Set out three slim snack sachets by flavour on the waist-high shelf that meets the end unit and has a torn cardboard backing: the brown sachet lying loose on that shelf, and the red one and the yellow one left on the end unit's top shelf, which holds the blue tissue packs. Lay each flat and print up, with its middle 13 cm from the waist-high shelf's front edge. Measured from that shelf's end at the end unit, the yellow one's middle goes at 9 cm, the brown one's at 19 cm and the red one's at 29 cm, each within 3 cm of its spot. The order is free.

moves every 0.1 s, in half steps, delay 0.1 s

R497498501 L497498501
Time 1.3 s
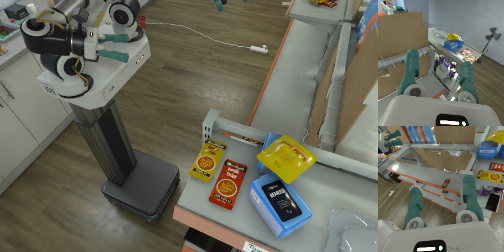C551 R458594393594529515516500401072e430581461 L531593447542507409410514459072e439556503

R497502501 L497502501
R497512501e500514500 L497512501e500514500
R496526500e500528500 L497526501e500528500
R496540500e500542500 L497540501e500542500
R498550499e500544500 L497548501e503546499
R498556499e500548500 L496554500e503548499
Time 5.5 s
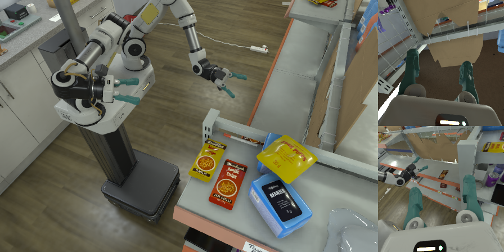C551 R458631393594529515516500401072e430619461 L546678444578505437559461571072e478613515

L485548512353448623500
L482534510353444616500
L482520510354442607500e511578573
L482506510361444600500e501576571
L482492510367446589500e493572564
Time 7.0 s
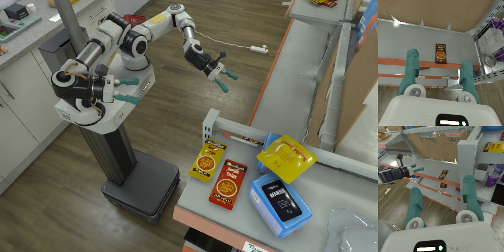C551 R458631393594529515516500401072e430619461 L539680452577544454448502415072e478655552

hold
hold
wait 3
L494498499
L492496497
hold
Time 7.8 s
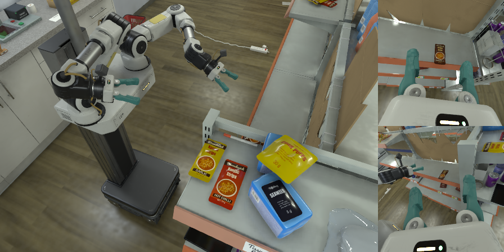C551 R458631393594529515516500401072e430619461 L539680452577544454448500414072e478656552

hold
hold
R513500480501508506460e493494500 L507516493500500504460
R530500460504518512460e489490498 L516534482499498509460
R547498442507526519460e499494494 L524550473502498513460
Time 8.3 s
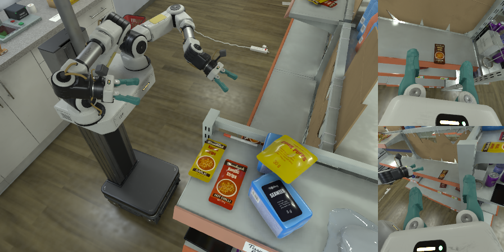C551 R459632392594530514514500401072e430618461 L539680452577544454449500414072e479656551

R554498435507530523500e516504489 L528556466503498514500
R558498430506534525466e528510485 L532558463503498514500
R556500429504534524500 L534554460504498512462
R556498429505536522500 L535550458505500510500
R553498429507534523500 L535548456506502509500
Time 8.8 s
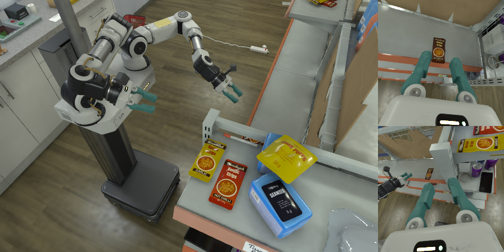C551 R471632379589546497493506400024e433618458 L546692445573552456450496413032e487660542

R555498430507534523500 L535548456507502507500
R555498430505534522500 L532550459509502508500
R555498430505536522500 L530558467509502508500
R555498430506536525500 L527562475507502507500
R553500434507534523500 L523568481507502507500
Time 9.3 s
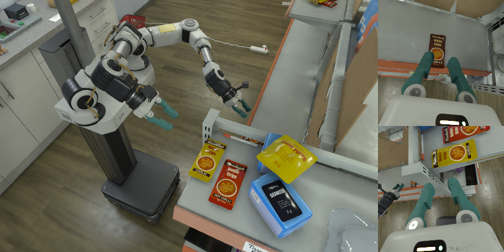C551 R486632360572565476463507408024e442621448 L556707434567561459449498414024e494663528

R553506437505532522500 L520572487507502507500
R554528444503530521500 L515572491506502506500
R553550453505528519500 L514570492505500508500
R543560465503522514500 L513558494503500507500
R530552478502516508500 L509544496504500505500
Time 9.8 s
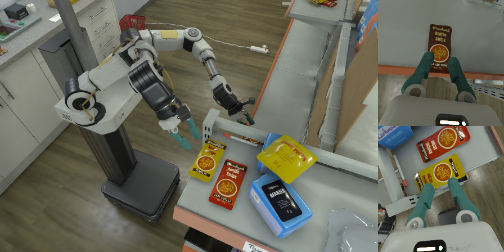C551 R500637346550578464439502421024e451627434 L561724430563568461448499414024e496669519

R512532491500508504500 L501522498
R503512499499504502500 L497506501
hold
R497498501
hold
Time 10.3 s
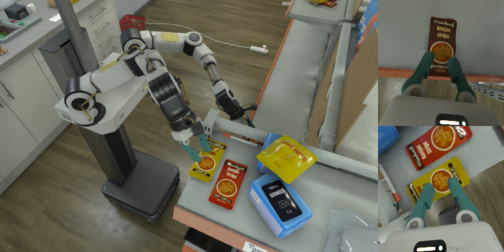C551 R504644343544581461433500425024e454631432 L563731430561570463448500414024e497671516

hold
hold
R496496500
hold
hold
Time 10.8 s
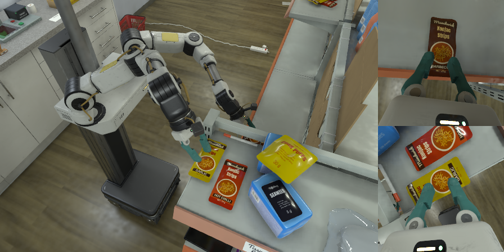C551 R505644343544581461434500425024e454631431 L563731430561570463448500414024e497671516

hold
hold
R496498500e483470501
Re463438503
R496498502e451422500
R496498502500500500500e446422492
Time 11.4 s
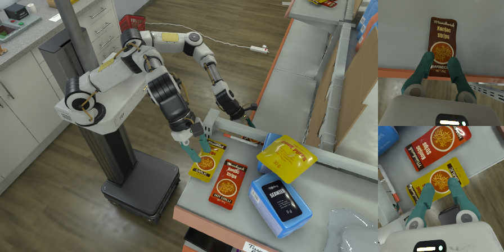C551 R504644343544581461433500425024e451626432 L563731430561570463448500414024e497671516

Re443428481
Re443436474
Re445446468
R496496502e447454465
Re450462462
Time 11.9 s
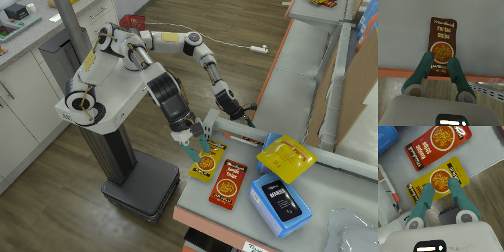C551 R504644343544581461434500425024e437609428 L563731430561570463448500414024e497671516

Re456468461
Re461474460
Re465480462
Re475488468
hold
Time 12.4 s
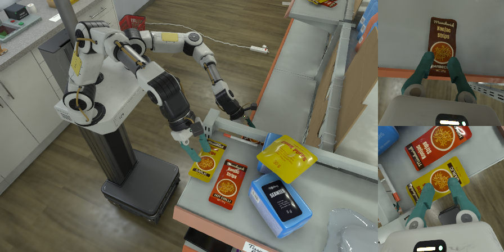C551 R504644343544581461433500425024e425601419 L563731430561570463448500414024e497671516

R498498503
hold
hold
hold
R507506488 L513518487
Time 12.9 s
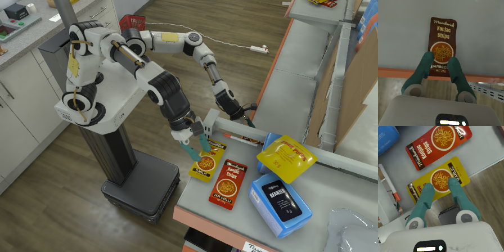C551 R504644343544581461433500425024e423600417 L563731430561570463448500414024e497671516

R515516479e537522490 L525536475501500498500
R518528478e542526493 L521538478
R512534484500498500500e533520499 L508524491
R503528495e521512504
R496516502e514508504 L496500502
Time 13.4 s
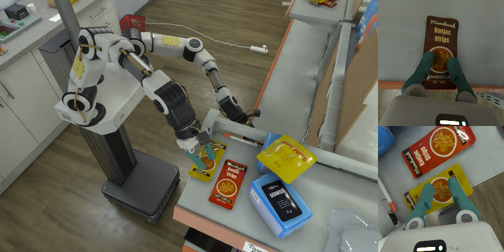C551 R508649339544581461434500425024e429604416 L567737426562570463448500414024e497675510

hold
hold
R498500499
hold
hold
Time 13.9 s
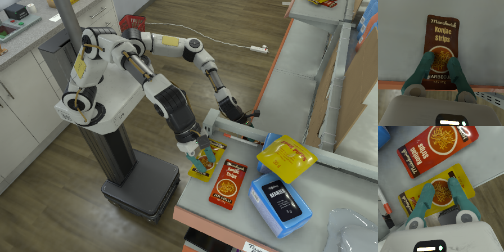C551 R508651339544581461434500425024e431604417 L567737426562569463448500414024e497675509

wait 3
L499498502
hold
hold
R496500495500490500500 L502500485
R496502491500478500500e503504483 L507500469
R495502485500466500500e501504475 L512500451
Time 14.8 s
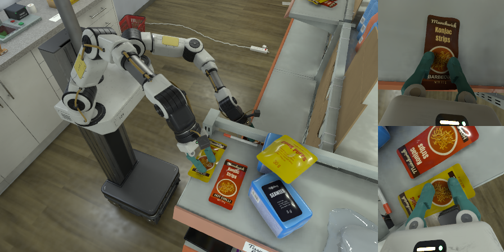C551 R508651339545581462435500424024e431604416 L567737426562569463448500414024e497675509

R493502481500460500500 L511500444
R492500479500458500500 L514500440
R492500479501458498500 L514500440
R492502479501456498500 L513500449
R493500481501456498500 L507496462
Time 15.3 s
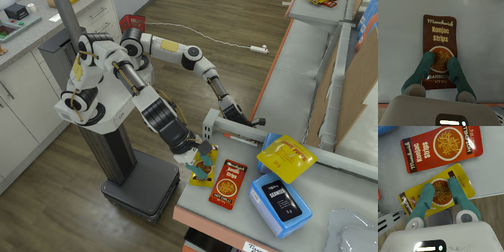C551 R507651335554581478462500407024e430605409 L571737413562570463448500414024e496676493

R493500481500456500500 L502476482
R493500481500458500500 L491454495497500501532
R492500483500458500500 L470440503491498504500
R492500483501458498500 L447440502484496507500e514482561
R491500485501456498500 L426436499477492511500
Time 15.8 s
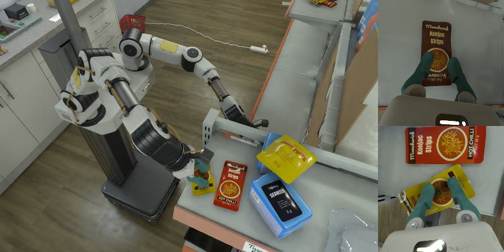C551 R506651331558581498497500400024e431610397 L570731408561569462449498414027e496673491

R489500484501458498500 L414428498471492513500
R491500488500466500500 L407424499467492515500
R494502491500474500500 L407422499467492515500
R495502497 L405422498469490516500
R497502501501494498500 L407422499469490516500
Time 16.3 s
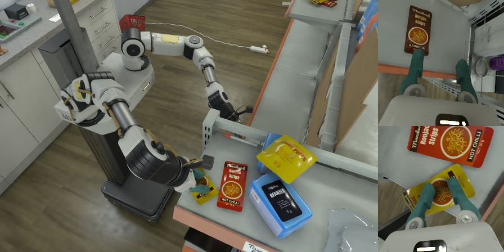C551 R504651327556581516528500404024e432620384 L550714408557565450456473414056e498670508

L406422496467490515500
L407420494467490515500e493518526
L411420485467492515500
L413418477466492517500
L414418463466490517500
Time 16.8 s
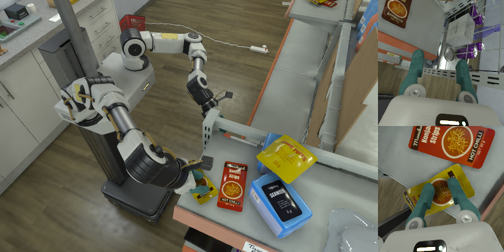C551 R504651326556581518530500405024e432622383 L528695406555557438468446422056e496672516

L420420455466490517500
L424420444467490515500
L431420436466490514500
L435422429466490514500
L439424424466490514500
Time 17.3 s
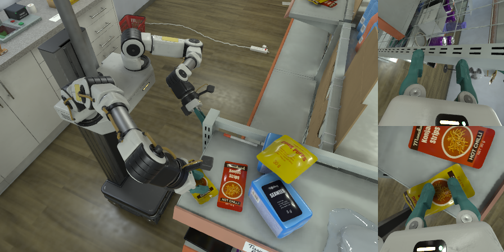C551 R504651326556581518530500405024e432622383 L509676395553545429483423438056e497674505

L442428419467492515500
L446436412466492514500
L450448406466490514500
L454460399466490514500
L460472393466490514500
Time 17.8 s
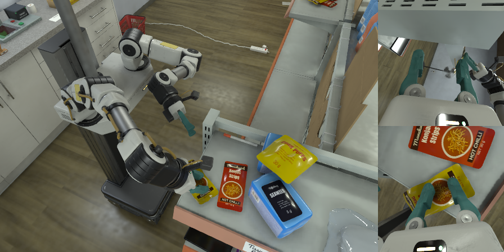C551 R504651326556581518530500405024e432622383 L496660374554532422498408461056e494672483

L465482394468490513500
L471488409473492509500
L477490434480494506500
L488494467486498503500
hold
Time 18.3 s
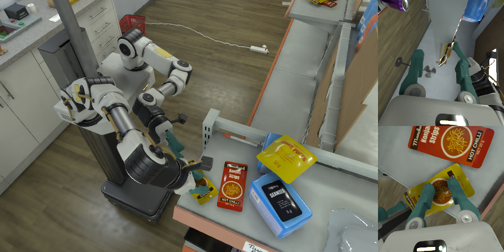C551 R504651326556581518530500405023e432622383 L489656350558520421510402483056e483671462

hold
hold
hold
hold
L500498504
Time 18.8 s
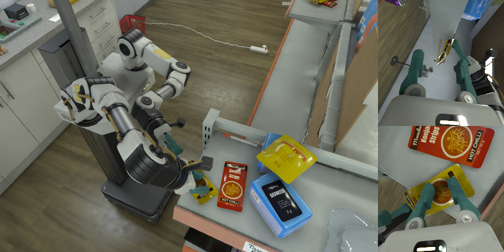C551 R504651326556581518530500405024e432622383 L488656349558517420510402486056e482671461

L501498506
hold
L501498503
hold
hold
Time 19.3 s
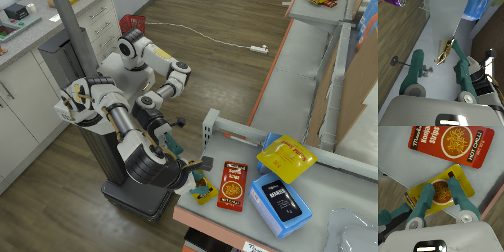C551 R504651326556581518530500405024e432622383 L488656349558517420510402486056e482671461

L512498481
L523498460
L526496450
L522494457500500500470
L511488479
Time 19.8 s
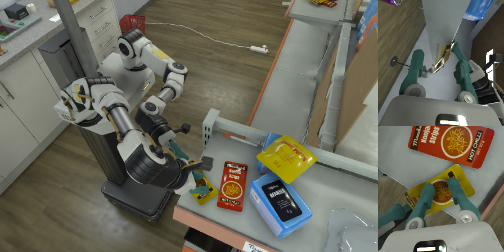C551 R504651326556581518530500405024e432622383 L493656341558518421510402486056e479669457

L501482498
L496484507
hold
L498496503
L498498503500500500474
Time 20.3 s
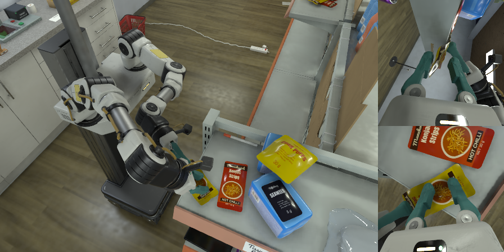C551 R504651326556581518530500405024e432622383 L493653340558518420510402486026e478666455

hold
hold
hold
R499498502500502500500 L501496503
R499482497500512496500 L501488503502500501500
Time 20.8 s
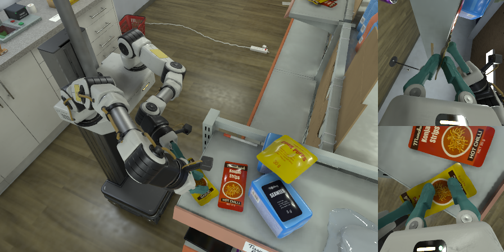C551 R504651326556581518530500405023e432622383 L493653340558518420510402486001e478666455

R496462491501524491500 L500474504504500505500
R481446470501534487500 L499452506511500509500
R464444445502538485500 L498434511516500512500
R462456429501538484500 L498426511518500513500
R473470434501536484500 L499434509516500512500
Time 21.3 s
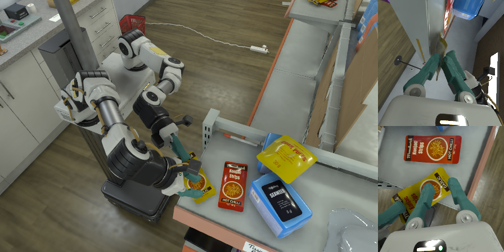C551 R500642318566575505508500400024e429617384 L494644340557527422516404478001e476660453

R488484459500524488500 L501458506
L503482507505500503500
R501498503 L500496507
hold
hold
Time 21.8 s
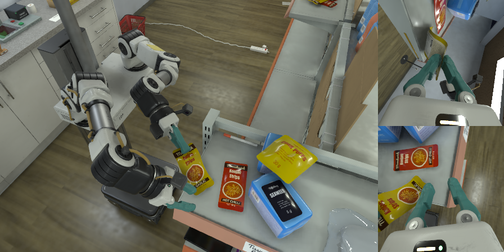C551 R498639310571571496494500400024e427617383 L494637341555535424520406472001e473652451

hold
hold
R497498508 L498498503
hold
hold
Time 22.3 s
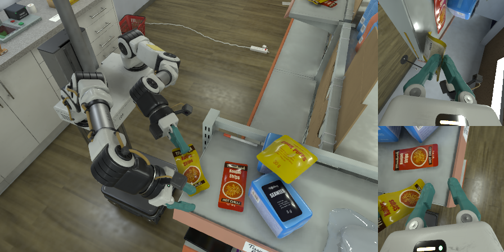C551 R497640310571571496494500400024e427617383 L494637341555535424520406472001e473652451

hold
hold
hold
hold
hold
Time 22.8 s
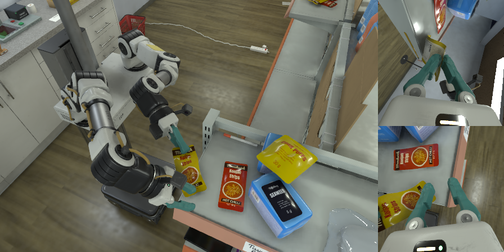C551 R497639311571571496494500400024e427617383 L494637341555535424520406472001e473652451

hold
hold
hold
hold
hold
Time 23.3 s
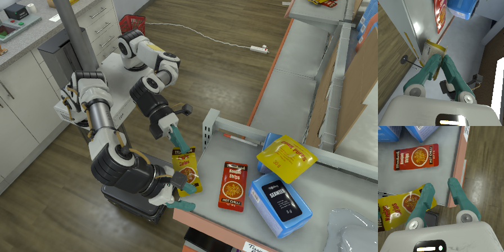C551 R497639311571571496494500400024e427617383 L494637341555535424520406472001e473652451

hold
hold
hold
hold
hold
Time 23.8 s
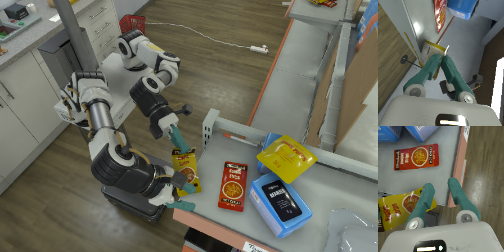C551 R497639311571571496494500400024e427617383 L494637341555535424520406472001e473652451

hold
hold
hold
hold
hold
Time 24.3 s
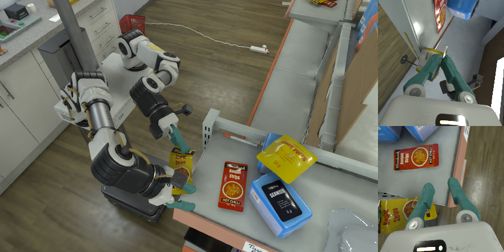C551 R497639311571571496494500400024e427617383 L494637341555535424520406472001e473652451

hold
hold
hold
hold
hold
